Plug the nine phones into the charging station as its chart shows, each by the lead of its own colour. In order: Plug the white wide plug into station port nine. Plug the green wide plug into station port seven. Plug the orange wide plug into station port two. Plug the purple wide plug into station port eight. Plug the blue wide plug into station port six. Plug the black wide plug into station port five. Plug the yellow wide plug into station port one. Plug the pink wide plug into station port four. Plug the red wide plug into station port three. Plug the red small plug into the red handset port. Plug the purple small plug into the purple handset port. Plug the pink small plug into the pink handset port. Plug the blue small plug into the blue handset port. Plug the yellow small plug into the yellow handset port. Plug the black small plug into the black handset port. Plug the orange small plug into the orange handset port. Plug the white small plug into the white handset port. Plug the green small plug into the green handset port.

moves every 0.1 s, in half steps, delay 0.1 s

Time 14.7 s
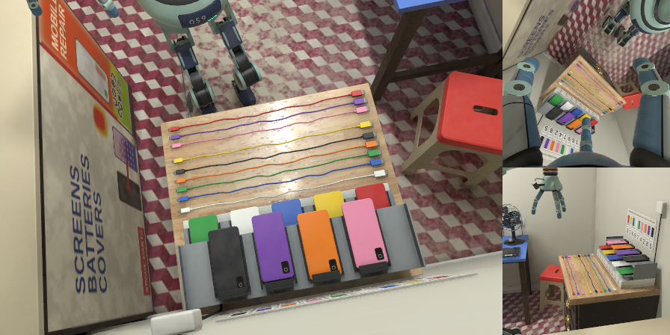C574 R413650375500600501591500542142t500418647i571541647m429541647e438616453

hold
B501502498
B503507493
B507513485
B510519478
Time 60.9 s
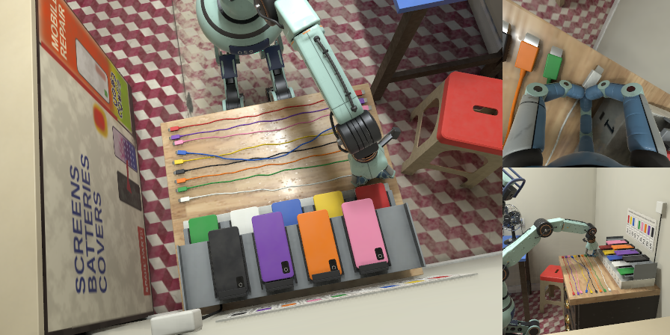C574 R562765315529595488511484402001t500489631i508503630m495503632e506691400

R493470527500494500500i494499498m508496495
R489472539500490500500t500502499i495499498m506497496
R493484527t500503499m507496496
R499496509
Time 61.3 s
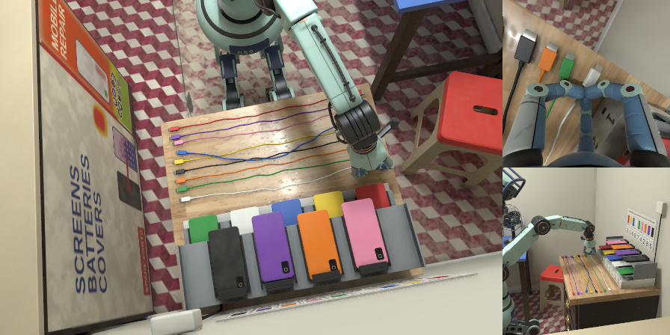C574 R560760321530595489516483403000t500489631i508502631m495502632e503685405

Rm507496495
R500500500502500501500t500502500i496500499m505497497
hold
Rt500502499
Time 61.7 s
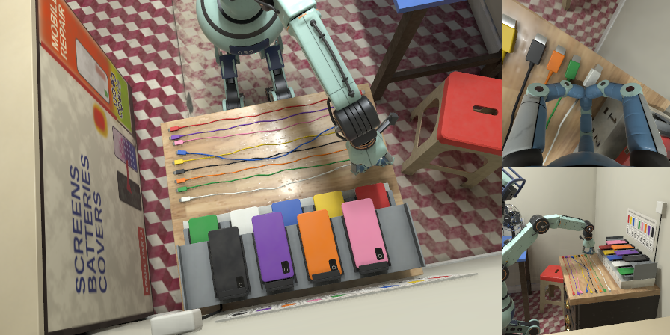C574 R560760321529595489516484403000t500489632i508503631m495502633e503685404

Rm506497496
R496504499500496500500
R485514497500490503500
R481522496500488503500i496499498
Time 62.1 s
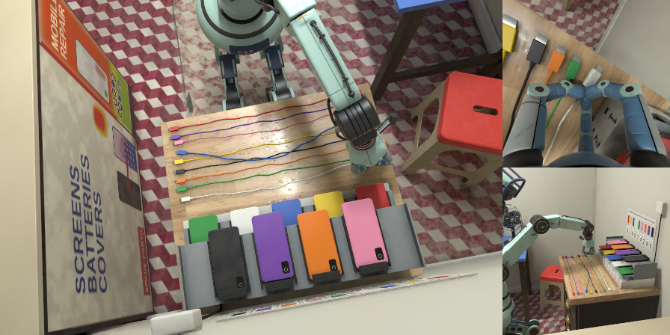C574 R559760321529595490518484403000t500489632i508503632m496503633e503686404

R488522496
R496516499
R500508500502500501500
Rt500502499
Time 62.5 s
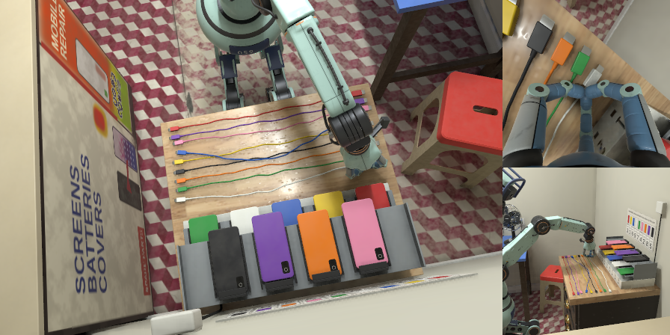C574 R557765321529595492522485404000t500489632i508502632m496502633e503687403

hold
hold
Ri496500498m505498496
Rt500499500i500502500m499501498
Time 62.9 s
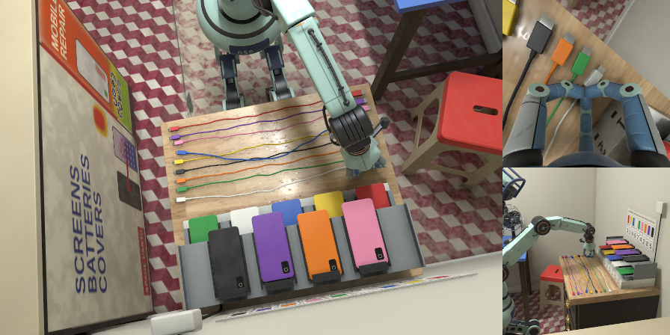C574 R557765321528596492522486404000t500490632i508502632m496502633e503687403

Rt500496501i504505501m493504499
Rt500495501i506505501m491505499
hold
Rt500498500
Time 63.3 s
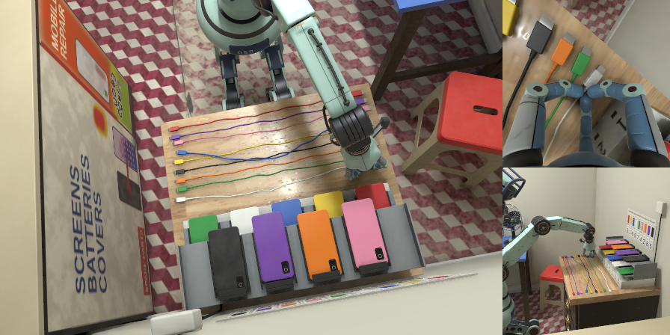C574 R557765321528596492522486404009t500486633i511506632m491505632e503687403

hold
hold
hold
hold
R500484500498494499500
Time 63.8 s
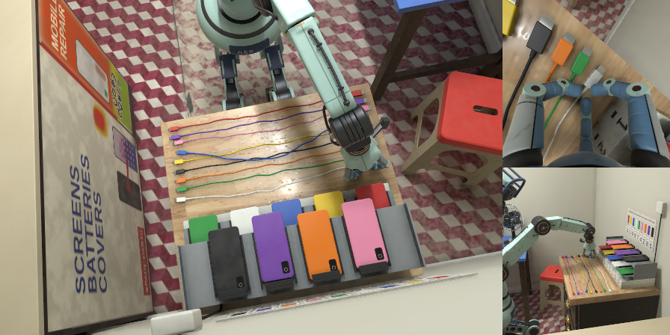C574 R557765321528596492522486404015t500484632i514508633m486508632e503687403

R500470500498488499500
R498472499500478500500
R500482497500470500500
R500488497500468500500
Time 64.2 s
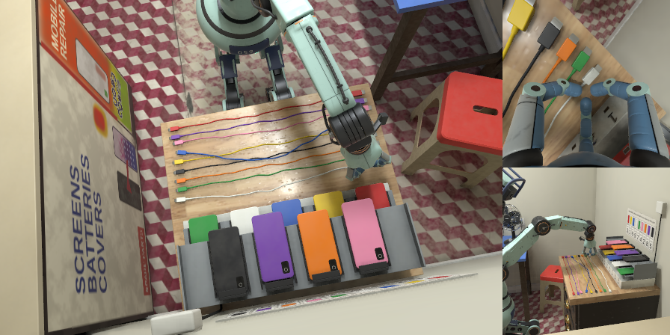C574 R557759321529595495534485407016t500484632i514508633m486508632e503687402

R501488498501468498500
R501488498500468497500
R500492497498466499500
R498490499500468500500
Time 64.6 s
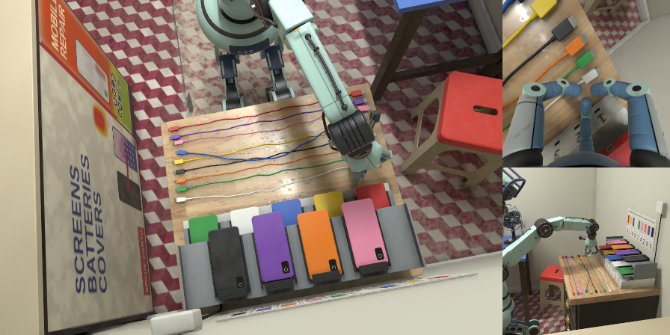C574 R557757320531595503556484419016t500484632i514508633m486508632e503691399

R498492499501472498500
R501496498501484498500
R500500500
hold
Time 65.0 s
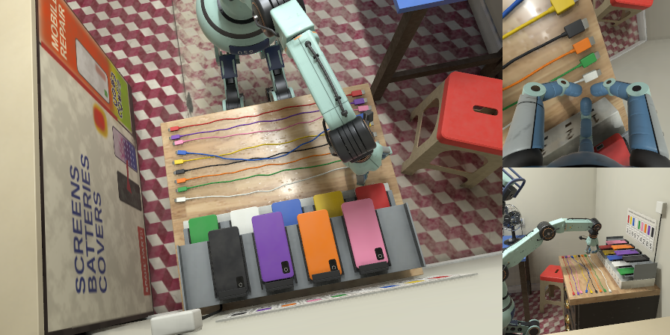C574 R557755320530595508569484429016t500484632i514508633m486508632e504696395

hold
hold
R505518503500506500500
R508534506500512500500
R508538506500512500500
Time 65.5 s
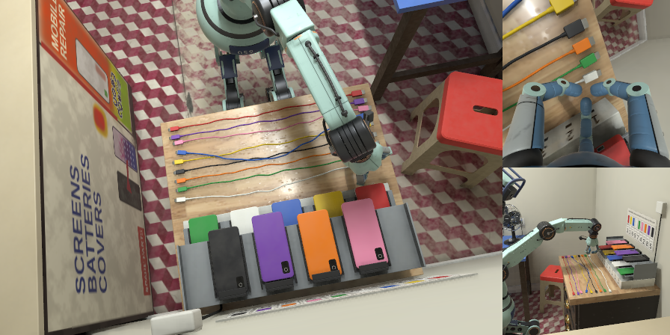C574 R558758321531595508566484427016t500484632i514508633m486508632e504695396

R507536505500510500500
R505530503
R502520501
R500510500
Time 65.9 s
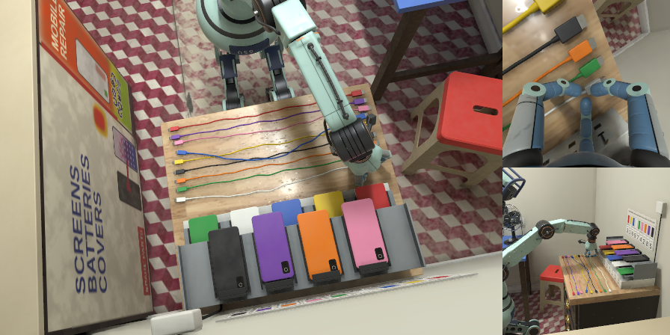C574 R559765322531595506562484423015t500484632i514508632m486508632e505694397

hold
Ri500500501
Rt500499501
Rt500504501i497498501m504498501
hold
Rt500505500i496498501m504498500
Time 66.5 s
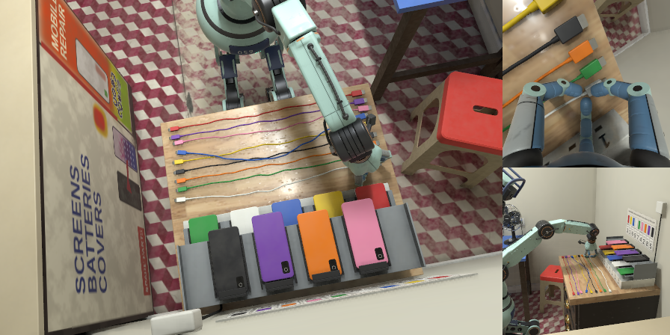C574 R559765322531595506562484423013t500486633i514508632m488507633e505694397

Rt500505500i496498501m501500500
Rt500503500
Rt500500499i496498500
Rt500502498i498498499m504497498
Rt500505496i495497497m507495495
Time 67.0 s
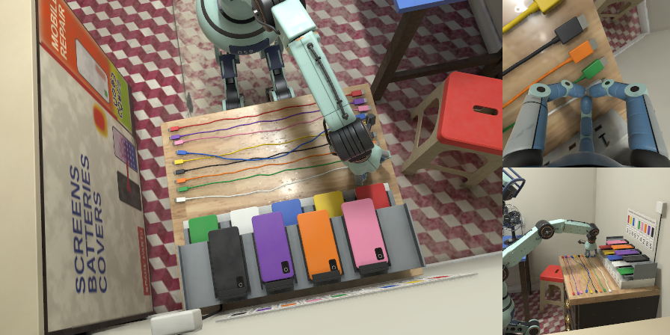C574 R559765322531595506562484423009t500489633i511507632m489507633e504694397

Rt500508495i492495495m510494492
Rt500508495m510493492
Rm508495494
hold
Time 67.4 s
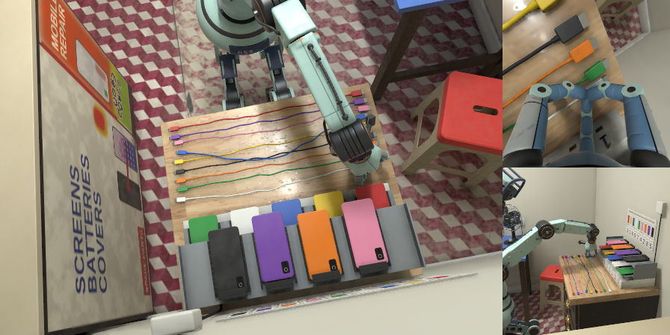C574 R559765322531595506562484423001t500492631i507504628m492506632e504694397

hold
R501496498
R501484498
R500464500t500505497i497498499m506495495
R499450502t500504498i499499500m505496496
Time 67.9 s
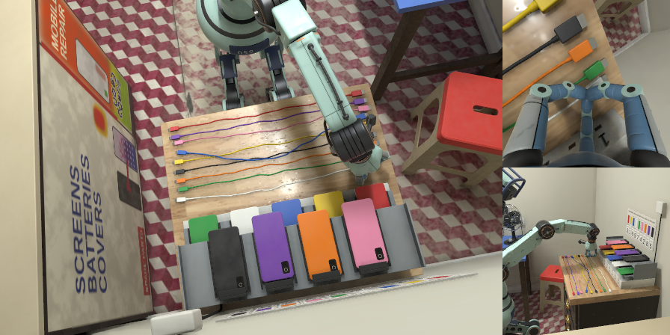C574 R559764321531595506562484423001t500492631i507504629m492506632e505694397

R500448500
R502452501i498499499
R502472501
R500490500
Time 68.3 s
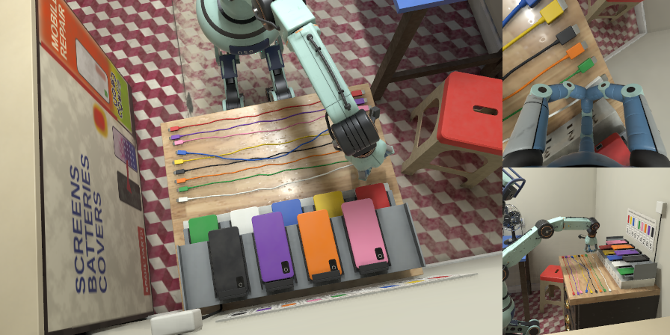C574 R559752322531595506562484423001t500492632i507504629m492506632e505693398

hold
hold
hold
R481480499500496500500
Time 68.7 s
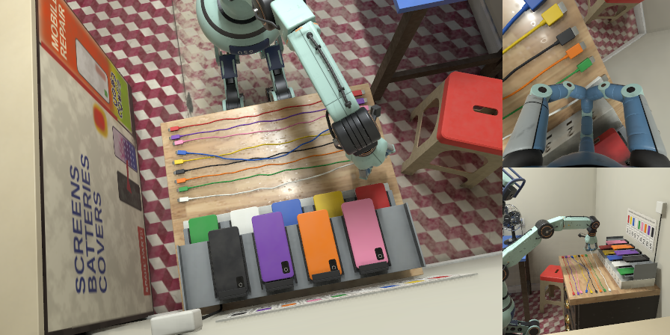C574 R559752322531595506562484423001t500492632i507504629m492506632e505693398

R460456498500490500500
R441438497500486497500
R432430496500484497500
R425430495501484498500t500505497i497498499m506495495
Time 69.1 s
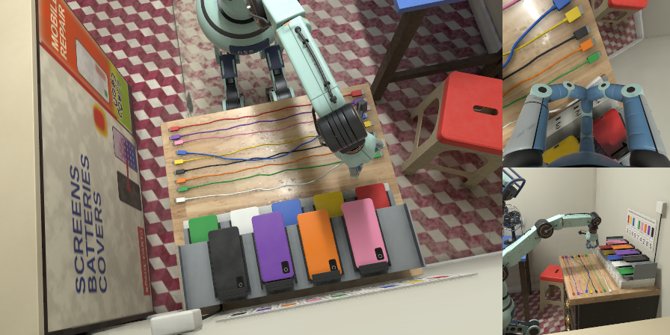C574 R547739321532594508569483429001t500492632i507504629m492506632e499691398

R419440496501488498500i496498498m507494495
R407468493502496497500t500506496i496497497m508494494
R400496492502504497500t500507496i495497497
R399520490501508498500t500506496i497498498m507494494
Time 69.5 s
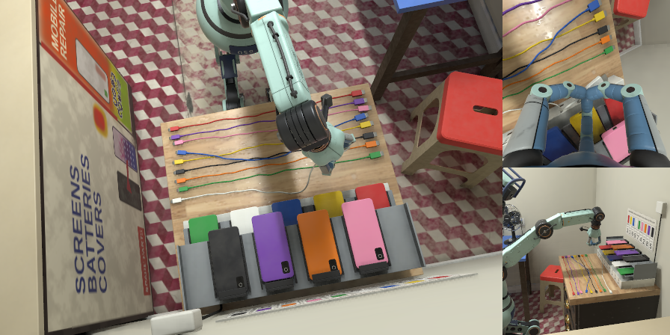C574 R527732320534593510571482432001t500492632i506504630m493506632e490689397

R399528490501512498500t500505497i498498499m506495496
R399532490501514498500i497498498m507494495
R399532490501516498500m506495495
R399532490501520498500
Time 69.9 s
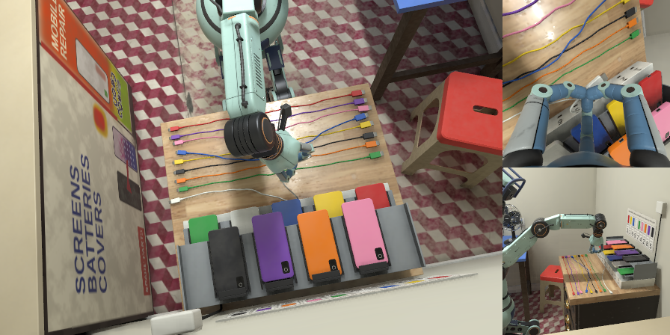C574 R505738318537593508563481425000t500492633i507504630m493506633e481685400

R404530490500524500500
R417524490500530500500
R431520490498536499500
R445516491498536499500
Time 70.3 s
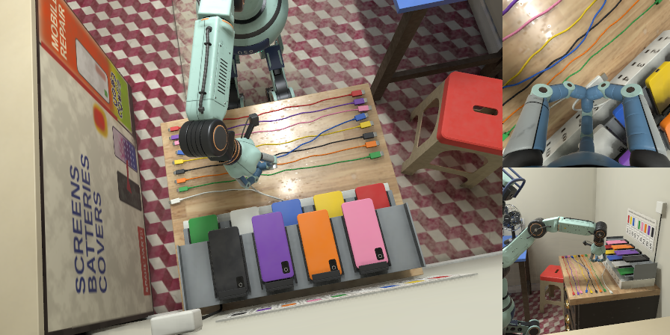C574 R486744315539592499544480412000t500492633i507504630m493506633e473682402

R451512492500536500500
R454512492500538500500
R457512491500538497500
R457510491500536497500
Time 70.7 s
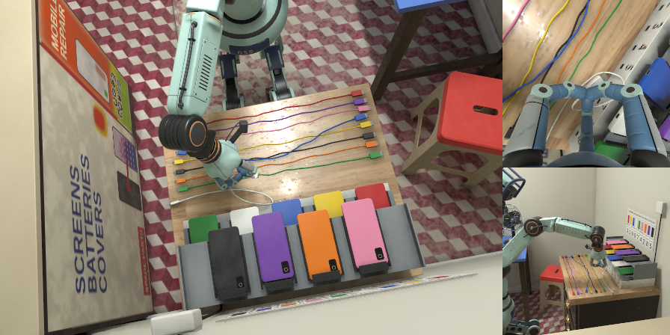C574 R476747313539591488517480404000t500492633i507504630m493506633e471679406

R456510493498536499500
R459510493498538499500
R460510491500538500500
R461512489500538500500
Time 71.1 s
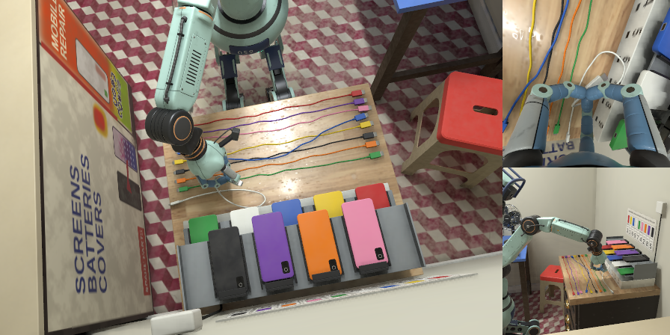C574 R467749311534591477489479403000t500492633i507504630m493506633e469677408

R463514491498536499500
R465516490497536500500
R469518488497538500500
R473518486497538500500
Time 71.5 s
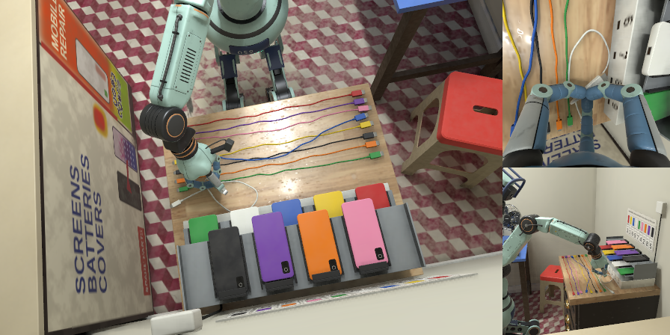C574 R459753308527590467462478410000t500492633i507504630m493506633e468676410

R476518485499536502500
R477520484499536502500
R480522483497538500500
R482522484496538502500
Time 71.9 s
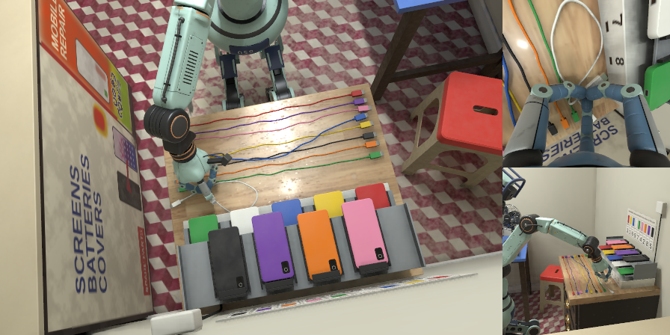C574 R453757305516590460439477424000t500492632i507504630m493506633e469676410

R482522484496536502500t500506496m507494494
R482520484497534500500m507494495
R483518486497532500500t500503498i499499500m504496497
R491512491499518502500
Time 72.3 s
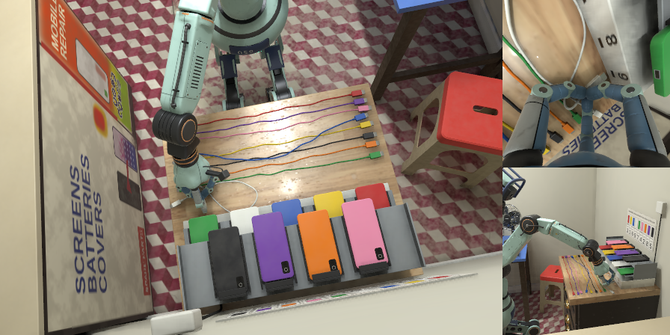C574 R449761302505589455423475441000t500493632i507504630m493506633e469677409

R498504496499506502500
hold
hold
hold
R498500499497502493500
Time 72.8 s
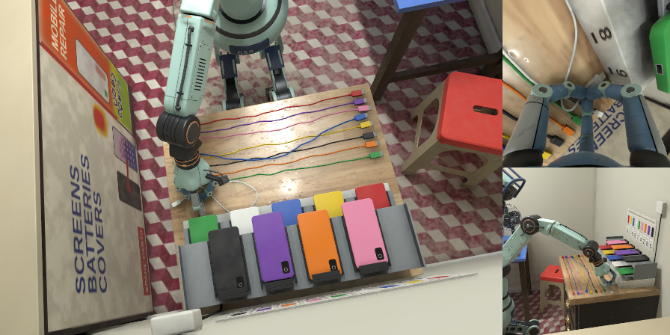C574 R449762301502589454420474446001t500492633i507504630m493506633e470677408

R498500496492506487500
R499500494490508486500
R500498493492508487500
R500500497494504491500
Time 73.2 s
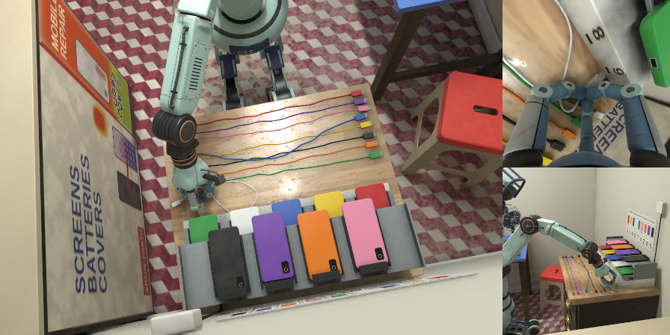C574 R449762300507586450416479451001t500492633i507504630m493506633e468677409

R498500499
hold
hold
hold
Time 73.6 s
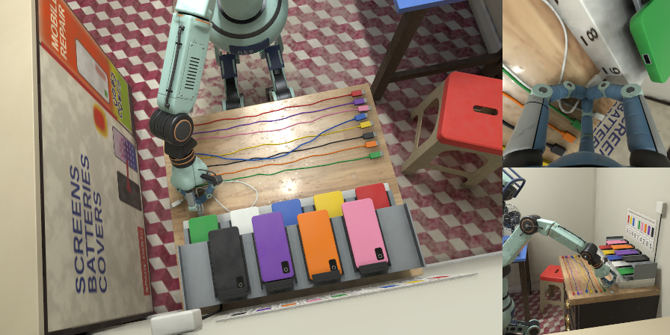C574 R448762299509585448414480452001t500492633i507504630m493506633e468677409

R501500498
R502500497498502499500
R502500494
R501500491
R501500491
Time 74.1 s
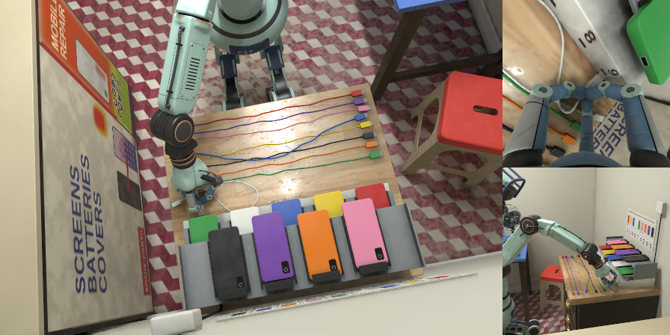C574 R449762298509585447414480453001t500492633i507504630m493506633e468677408

R501500491
R503498490496500499500t500505497i498499499m505496496
R503500485491500499500i497498498m506495495
R503498482490500497500t500506497m507495495
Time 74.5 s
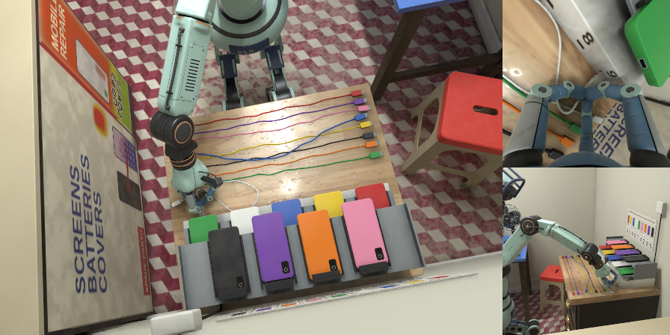C574 R449762297510583445414480453001t500492632i506504630m493505633e468678408

R503498478491500499500t500507496i496498497m508494494
R505498472493502500500t500508496i495497497
R507500466m509494494
Rm509494494
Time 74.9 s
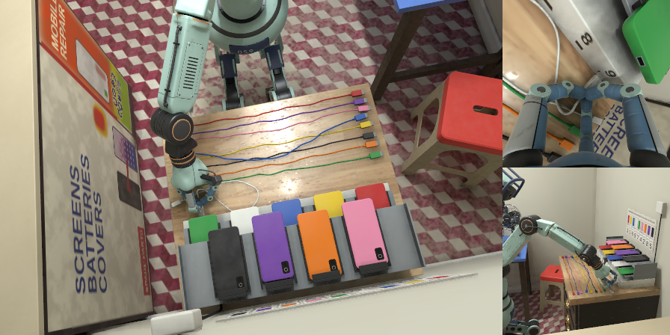C574 R449761297510581442414479454001t500491631i506503629m493505632e468677408

R506500467497500500500i495498497
R506500475
R505502479
R504504481
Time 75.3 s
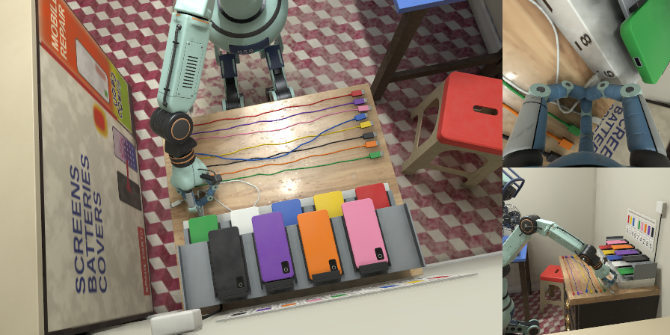C574 R449761297511581442414478454000t500491631i506503629m493504632e468677409

hold
hold
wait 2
R504502488503502500500
R504502498506502502500
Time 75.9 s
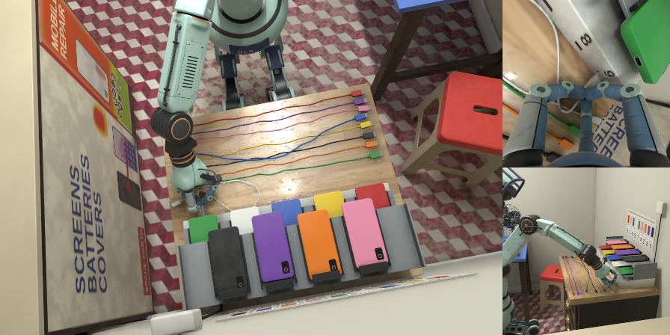C574 R449761297511581442414478454000t500491631i506503629m493505632e468677409

R503502507510500503500
R500500514510500503500
Ri496497497m508494494
Rt500506497i497498498m506494495
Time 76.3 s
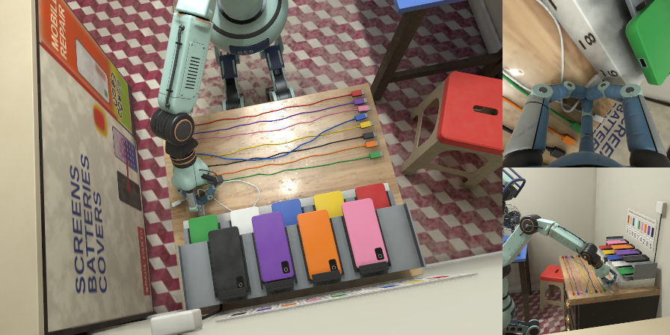C574 R449761299509584447414480453000t500493633i506504630m493506633e469676409

hold
hold
Rt500504497i499499499m505495496
hold
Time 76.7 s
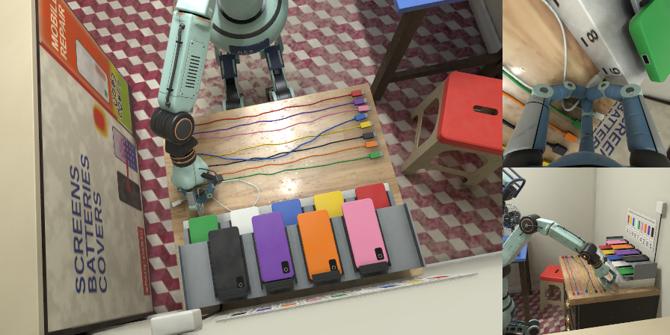C574 R449761299509584447414480453000t500493633i506504631m493506633e469676410

hold
R501500496493496500500
R502500494484494501500
R501498491
